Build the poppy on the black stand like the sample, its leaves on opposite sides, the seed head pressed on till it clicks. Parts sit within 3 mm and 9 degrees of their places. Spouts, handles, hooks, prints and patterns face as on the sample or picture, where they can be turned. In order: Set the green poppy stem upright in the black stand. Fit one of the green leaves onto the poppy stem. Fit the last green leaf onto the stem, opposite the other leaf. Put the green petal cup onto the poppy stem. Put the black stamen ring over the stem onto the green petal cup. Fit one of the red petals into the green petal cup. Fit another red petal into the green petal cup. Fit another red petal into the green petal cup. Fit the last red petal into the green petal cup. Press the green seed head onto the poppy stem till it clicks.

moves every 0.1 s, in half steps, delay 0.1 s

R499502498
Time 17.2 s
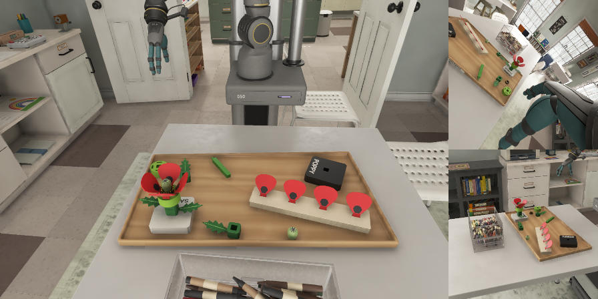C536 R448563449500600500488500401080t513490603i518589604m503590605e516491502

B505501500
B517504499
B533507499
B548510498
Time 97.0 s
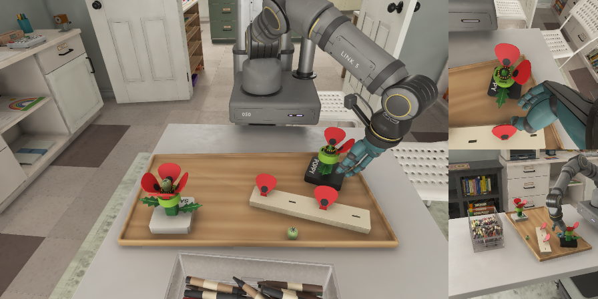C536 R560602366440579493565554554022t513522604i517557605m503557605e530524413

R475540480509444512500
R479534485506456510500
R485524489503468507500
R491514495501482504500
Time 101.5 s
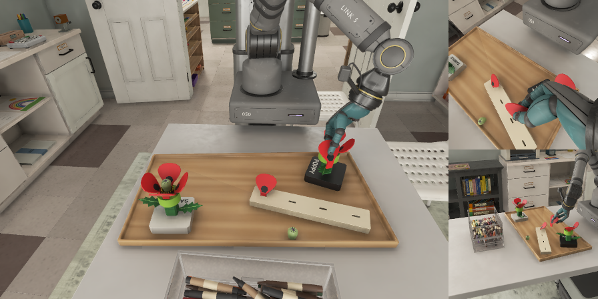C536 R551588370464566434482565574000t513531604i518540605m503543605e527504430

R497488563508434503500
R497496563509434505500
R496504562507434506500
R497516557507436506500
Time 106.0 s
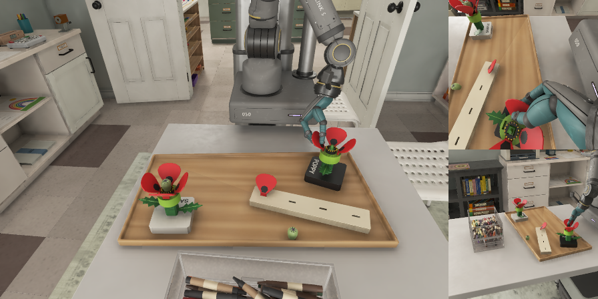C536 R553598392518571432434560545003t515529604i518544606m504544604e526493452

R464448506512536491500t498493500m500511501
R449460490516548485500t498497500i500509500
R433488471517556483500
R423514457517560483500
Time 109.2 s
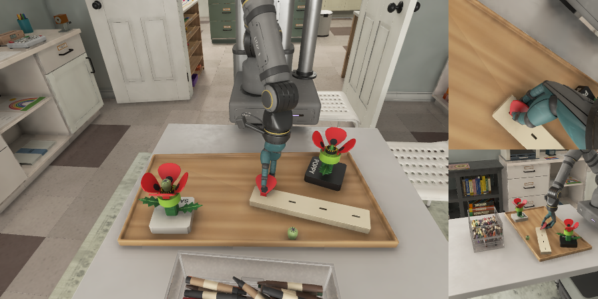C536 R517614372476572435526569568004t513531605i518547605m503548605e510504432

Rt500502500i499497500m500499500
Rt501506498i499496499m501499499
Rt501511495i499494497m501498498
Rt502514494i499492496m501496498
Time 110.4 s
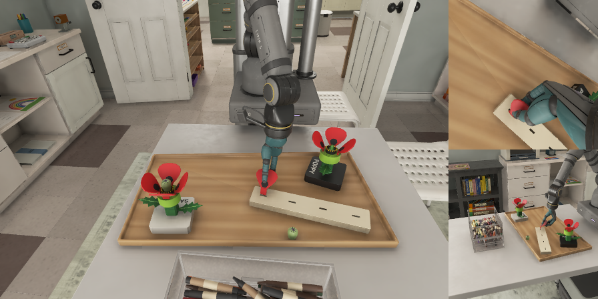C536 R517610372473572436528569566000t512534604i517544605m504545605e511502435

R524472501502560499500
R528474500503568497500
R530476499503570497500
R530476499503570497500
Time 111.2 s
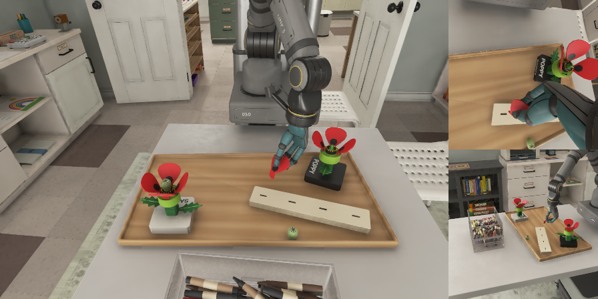C536 R525600374440575472567567532000t512534604i517544605m504544605e519501435

R528478500501570497500
R528480500500570496500
R528480500500568496500
R528480500500568496500
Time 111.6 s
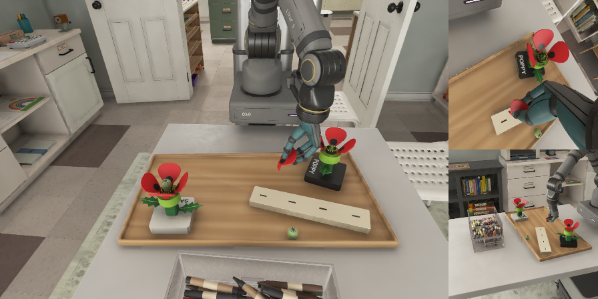C536 R530595375435576499576565502000t512534604i517544605m504544605e522501434

R529480502500568496500
R526482501499568496500
R526482501499568496500
R527482502499570496500
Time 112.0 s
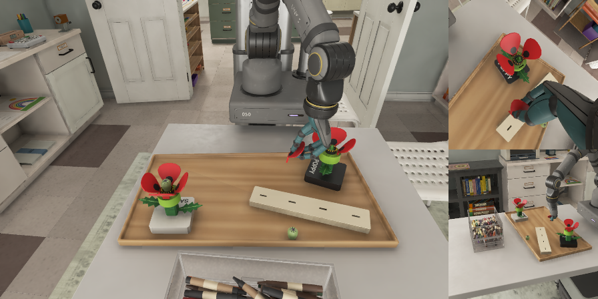C536 R535592376441577524572564472000t512534604i517544605m504544605e523501434

R527482502499570496500
R527484502499570496500
R527484502499568496500
R527486504497568497500
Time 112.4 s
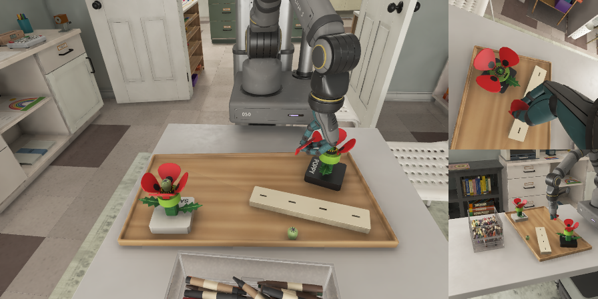C536 R541588377457578545556562445000t512534604i517544605m504544605e525501435

R527486504497568499500
R528490506497570499500
R528490506497570499500
R530494505497570497500
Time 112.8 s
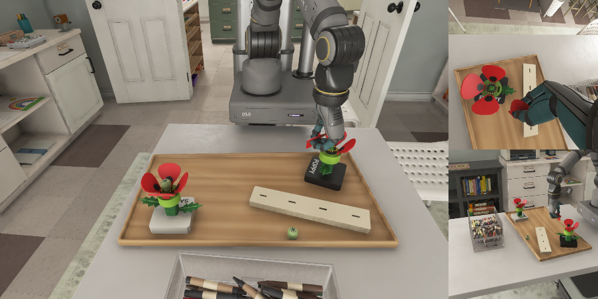C536 R546586378478580557530561426000t512534604i517544605m504544605e527499437

R529498508497568499500
R529506508496568500500
R524512508496568500500
R519520505496568500500
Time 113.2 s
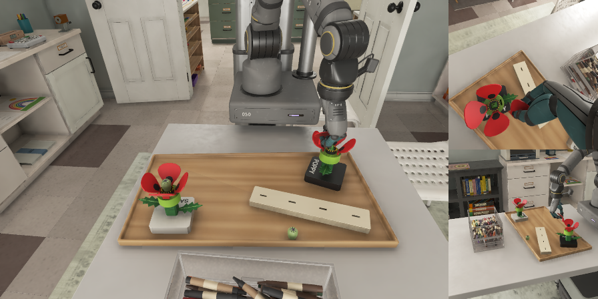C536 R552585379503581559498559419000t512534604i517544605m504544605e529498440

R512524504497564499500
R506526504498550501500
R503520503498536501500
hold
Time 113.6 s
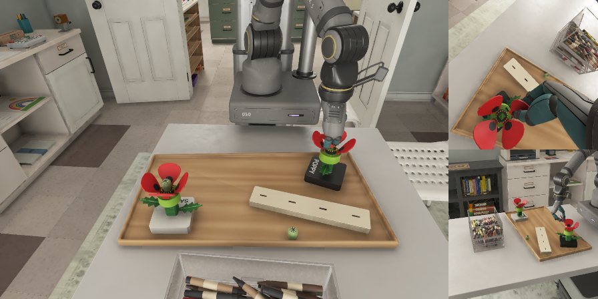C536 R556588380524582552468557424000t512534604i517544605m504544605e530497441

hold
R498504501500502500500
hold
hold
R500506500498500501500
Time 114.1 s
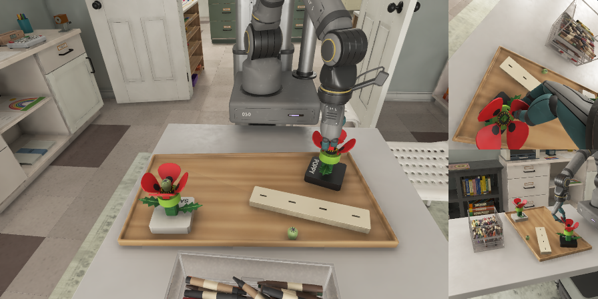C536 R556590380528582549461557427000t512534604i517544605m504544605e531497442

R500508500499500503500
R502514499498500505500
R503518501496500506500
R503520501496500506500
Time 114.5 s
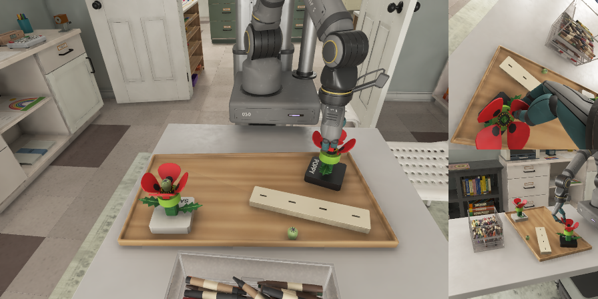C536 R557591380527583549460555427000t512534604i517544605m504544605e531497441

R501518502495498504500
R500516500
R498516501
R498516501
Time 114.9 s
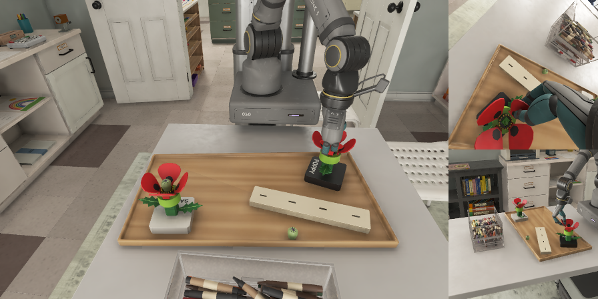C536 R557594380524585547460553425000t512534604i517544605m504544605e532498441

R498518501
R500522500
R501524502
R501524504
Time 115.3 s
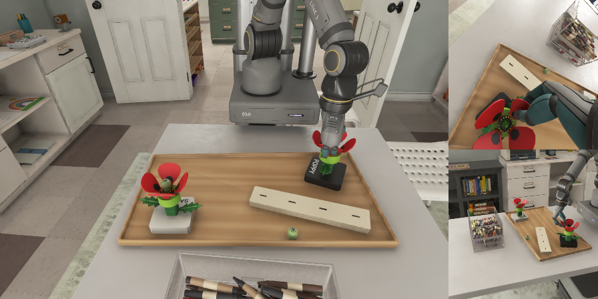C536 R557596380524585547460553425000t512534604i517544605m504544605e532498440

R500520504
hold
hold
R501512504
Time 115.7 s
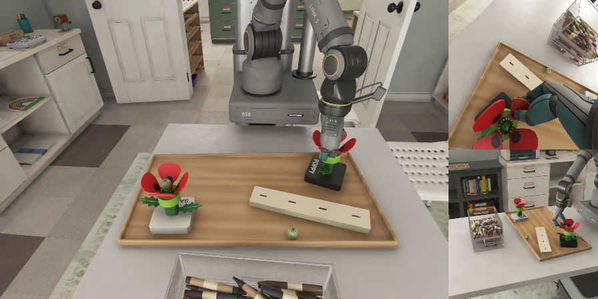C536 R557598380524585546460552425000t512534604i517544605m504544605e533499439

hold
hold
hold
R501506504t501506498i500496499m500498499
R501504504t501500500i500500501m500499500
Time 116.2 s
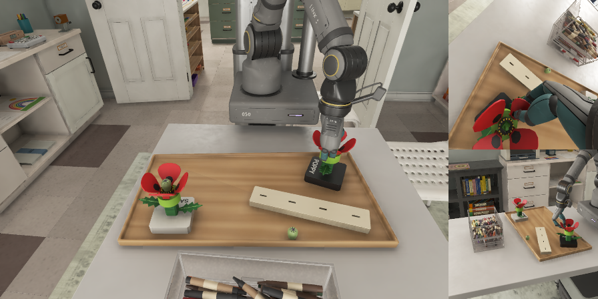C536 R557598380524585546460552425000t512534604i517543605m504544605e533499439

R501502504t500499500i500501500m500501500
Rt500499500i500502499m500502500
R497494499t500498500i500503499m500503500
R494484491500498500500t500497500m500503500
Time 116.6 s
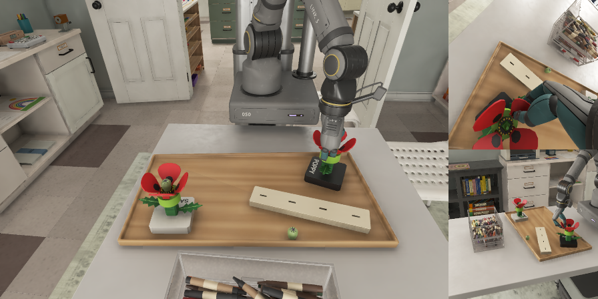C536 R557598380524585547460553425001t512532604i517545605m504545605e533499439

R488468481496488501500t500491500i500510500m500509500
R485458474494474502500t500486500i500514500m500514500
R480458467489456504500t500482500i500518500m500513500
R478466461487444505500t500487500m500513500
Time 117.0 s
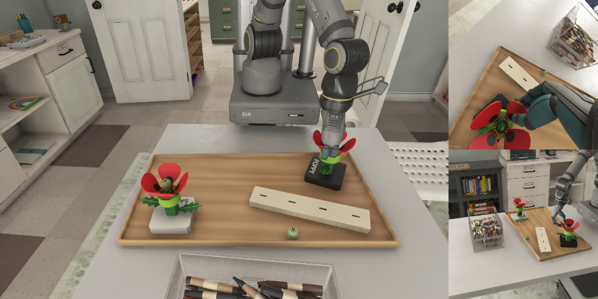C536 R556593378521586547464551422016t512525604i517554605m504553605e532498440

R474482456484436504500
R472496455484432502500
R467510455483432500500
R467516455482430498500m500501500
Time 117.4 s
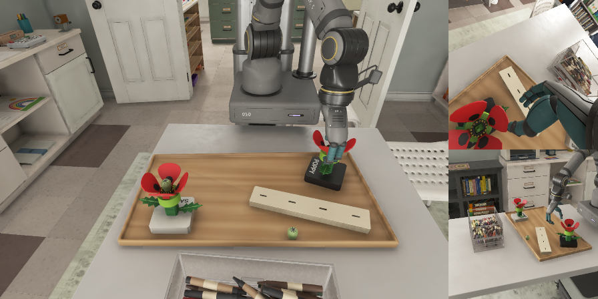C536 R551589371503590544492544410041t512512604i517566605m504566605e530498440

R467522455481432497500
R468524457483430494500
R467528459484432493500
R467528459484432491500
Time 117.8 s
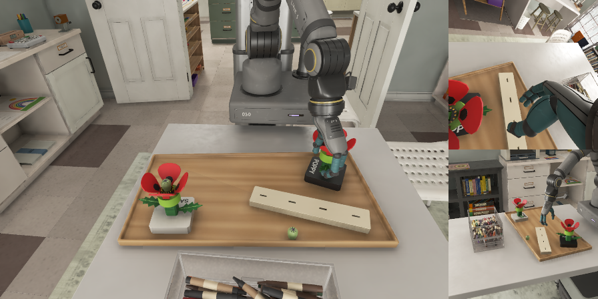C536 R546592363488594532530534411042t512511604i517566605m504567605e525500436

R467530459485432489500
R468532461485430489500
R468534461487430488500
R468534463489430487500
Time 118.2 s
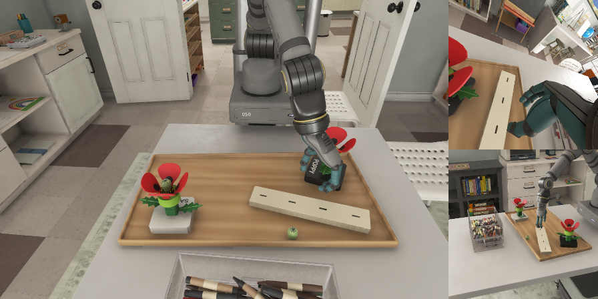C536 R540597356484597518565524428042t512511604i517566605m504567605e514505430

R468536461490432485500
R468536461492432484500
R468538461493432483500
R468540463495432483500
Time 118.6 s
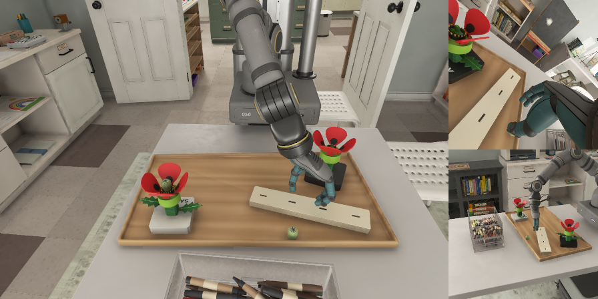C536 R535602349487599506590514459042t512511604i517566605m504567605e503517422

R469542465498432484500
R473540470498438484500
R480534476499450487500
R485526484499464492500
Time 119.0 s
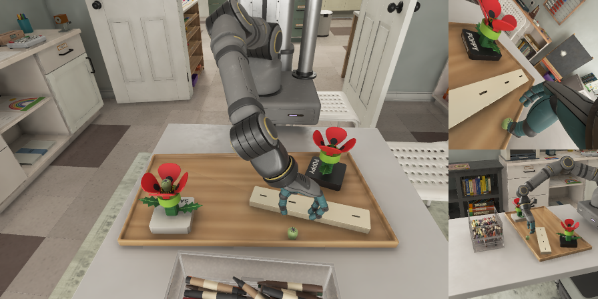C536 R530609343496600501600504497042t512511604i517566605m504567605e499535413

hold
R497508497499492498500
hold
hold
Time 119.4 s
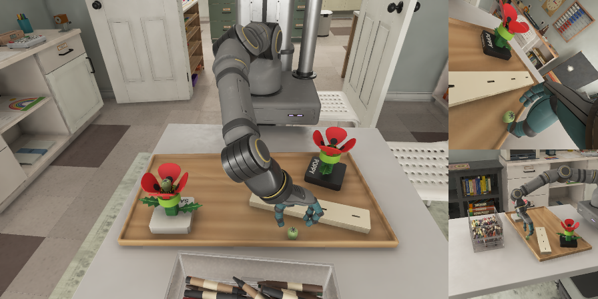C536 R529612341500600500599500513042t512511604i517566605m504567605e502545410

hold
R499510498t501503500i500498500m500498500
R500518500t501505500i500495500m500495500
R500532500
R500538500t500505500i500496500m500495500
